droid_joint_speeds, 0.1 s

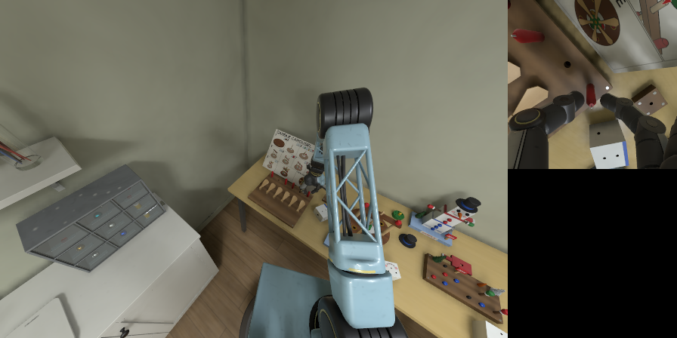R joints -17 50 -16 105 22 27 55, 709 38 873, 1 -4 -100, 37 -93 5, 22, tips 0 -24 176, 30 125 157, 0 21 178, -30 124 157. Torso joints 609. Base. Camera 17 223 1759, 66 17 -73, 25 -97 0

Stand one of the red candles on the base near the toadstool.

[-0.04, 0.05, -0.05, -0.08, -0.04, 0.15, 0.05, 0.92, 0.000, 0.023, 0.000, 0.000, 0.000, 0.000, 0.000, -0.022, 0.000, 0.000, 0.000, 0.000, 0.000, 0.000, 0.000, 0.00]
